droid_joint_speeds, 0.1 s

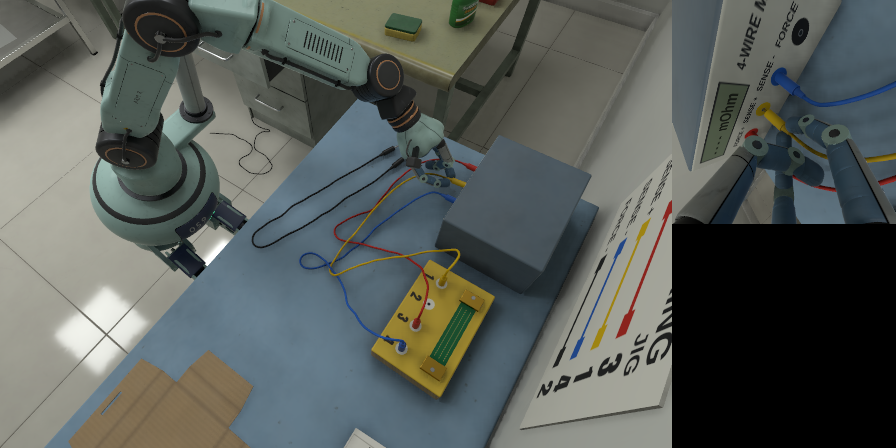R joints -36 19 95 116 -29 85, 588 300 47, 68 6 -73, -73 5 -68, 18, tips 0 28 102, 10 5 146, -10 5 147. Torso joints 55. Base. Camera 723 -209 744, -33 37 -87, 81 58 -6

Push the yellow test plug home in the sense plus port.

[0.00, 0.00, 0.00, 0.00, 0.00, 0.00, 0.99, 0.000, 0.000, 0.000, -0.028, -0.006, -0.005, 0.039, -0.017, -0.013, 0.000, 0.000, 0.000, 0.00]
